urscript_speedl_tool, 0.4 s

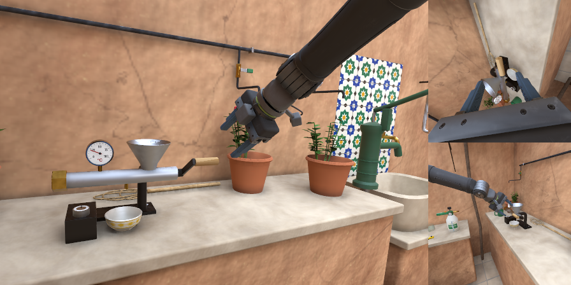R 45 75 625, -51 64 57, 33 76 -56, 70. Camera 1146, 1 13 99, 100 -5 0

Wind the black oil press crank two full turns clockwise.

speedl(in_tool([0.007, -0.002, 0.085, -0.16, -0.08, 0.16]), a=5)
rq_move(93)
